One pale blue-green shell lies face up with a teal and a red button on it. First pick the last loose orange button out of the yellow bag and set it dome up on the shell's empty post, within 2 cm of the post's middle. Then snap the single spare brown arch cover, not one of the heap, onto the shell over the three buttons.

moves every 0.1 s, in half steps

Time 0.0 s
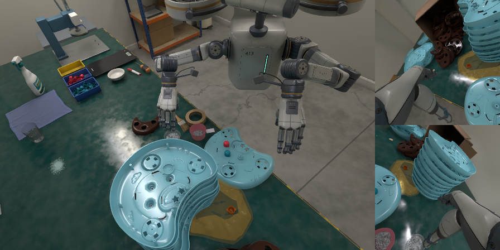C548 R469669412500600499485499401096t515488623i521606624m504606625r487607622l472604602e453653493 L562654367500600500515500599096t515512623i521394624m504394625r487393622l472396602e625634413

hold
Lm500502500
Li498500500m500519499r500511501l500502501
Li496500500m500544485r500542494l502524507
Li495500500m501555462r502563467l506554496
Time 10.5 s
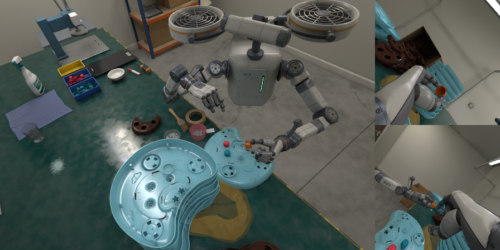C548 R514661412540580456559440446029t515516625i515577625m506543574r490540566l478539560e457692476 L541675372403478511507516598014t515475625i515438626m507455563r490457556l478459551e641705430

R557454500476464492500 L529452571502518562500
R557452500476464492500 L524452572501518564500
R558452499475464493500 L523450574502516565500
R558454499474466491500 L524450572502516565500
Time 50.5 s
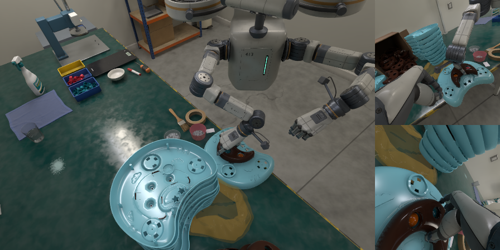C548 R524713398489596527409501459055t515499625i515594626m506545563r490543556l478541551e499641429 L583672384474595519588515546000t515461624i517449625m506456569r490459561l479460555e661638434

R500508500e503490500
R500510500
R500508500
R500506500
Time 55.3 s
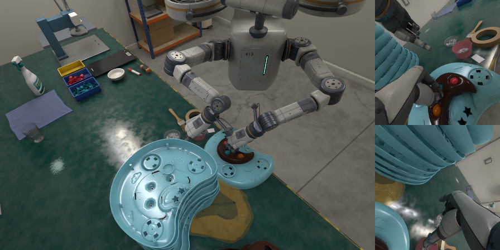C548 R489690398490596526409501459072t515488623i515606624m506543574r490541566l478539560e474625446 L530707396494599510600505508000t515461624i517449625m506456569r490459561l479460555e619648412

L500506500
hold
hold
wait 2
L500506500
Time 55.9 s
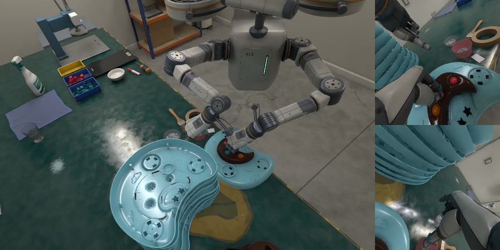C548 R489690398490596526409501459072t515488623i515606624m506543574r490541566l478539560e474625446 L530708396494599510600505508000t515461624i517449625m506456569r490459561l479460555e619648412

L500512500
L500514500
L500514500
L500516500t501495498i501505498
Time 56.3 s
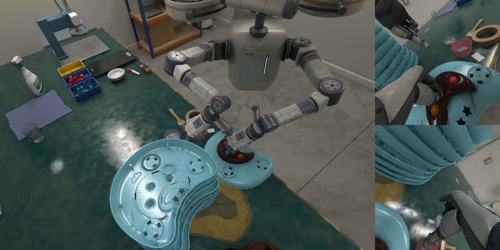C548 R489690398490596526409501459072t515488623i515606624m506543574r490541566l478539560e474625446 L530710396494599510600506508000t515461624i517449625m506456569r490459561l479460555e619649412

L500520500t501491496i501509496m500500499l500500499
L501524501t501491497i502511496m500500497r500499498l500499498
L504526502r500499497
L504530502t501491497m500500497l500499498
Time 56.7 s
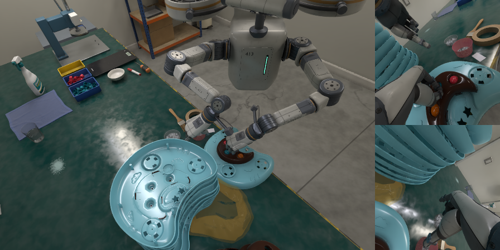C548 R489690398490596526409501459072t515488623i515606624m506543574r490541566l478539560e474625446 L529710396493599509599506508000t516459623i518449625m507456567r490458559l478459554e619650412

Li500511495m500499497r500499498l500499498
L503532503t500491497r500499498
Lt500490497i500512495
hold
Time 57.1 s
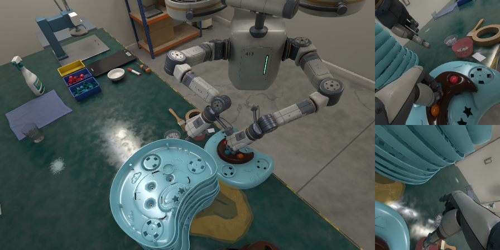C548 R489690399490596526409501459072t515488623i515606624m506543574r490541566l478539560e474625446 L529710396493599509599506508000t516459623i517449625m507455563r490457557l478458551e618650412

hold
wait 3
L500510500
L504514502i502511496
L506502500t501497499i501505498m500500502r500501502l501501501
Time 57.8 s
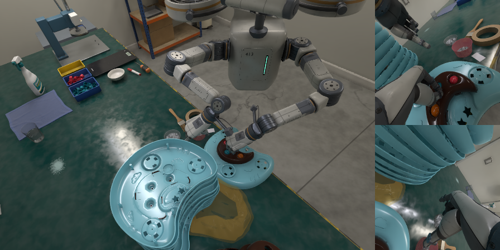C548 R489690398490596526409501459072t515488623i515606624m506543574r490541566l478539560e474625446 L529710396494599510600505508000t515459623i517449625m507455563r490457556l478458551e618649412

L511484501t500508501i499492500m500500506r500503504l501501503
L520462495t500516501i498483500m500499508r500502508l501502504
L536446492t500515501i498483500m500501508l501502507
L554446489i499488500m500501504
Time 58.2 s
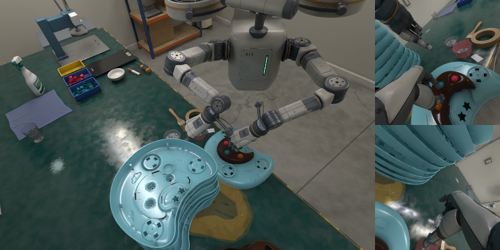C548 R489690398490596526409501459072t515488623i515606624m506543574r490541566l478539560e474625446 L534703395494599510600505508011t515471624i515435625m507455571r490460563l479460556e623646412

L566452484m500501503r500500502
L569456484r500500502l500500501
L560464486r500500501
L544474490
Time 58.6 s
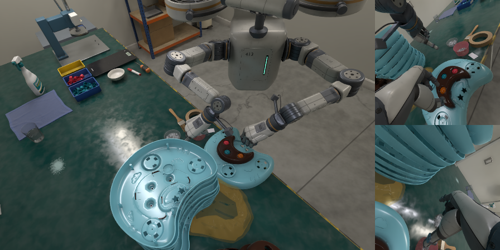C548 R489690398490596526409501459072t515488623i515606624m506543574r490541566l478539560e474625446 L548693392494599509600506508017t515476625i515431625m507456574r490460566l479461559e635642416

L527486494
L511494498
hold
hold
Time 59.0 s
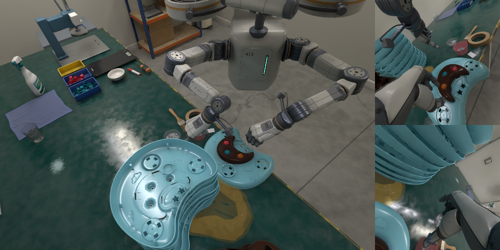C548 R489690398490596526409501459072t515488623i515606624m506543574r490541566l478539560e474625446 L552691391494599510600505508017t515476625i515431625m507456574r490460566l479461559e638641417

hold
hold
hold
hold
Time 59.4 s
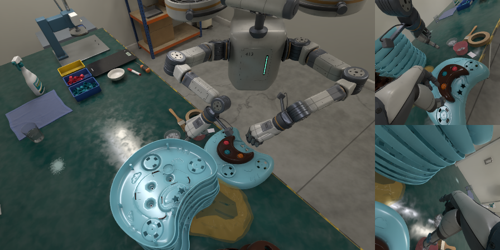C548 R489690398490596526409501459072t515488623i515606624m506543574r490541566l478539560e474625446 L552691391494599510600505508017t515476625i515431625m507456574r490460566l479461559e638641417

hold
hold
hold
hold
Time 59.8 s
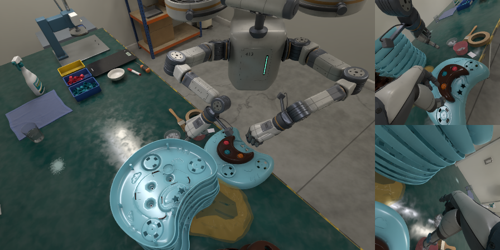C548 R489690398490596526409501459072t515488623i515606624m506543574r490541566l478539560e474625446 L552691391494599510600505508017t515476625i515431625m507456574r490460566l479461559e638641417

done
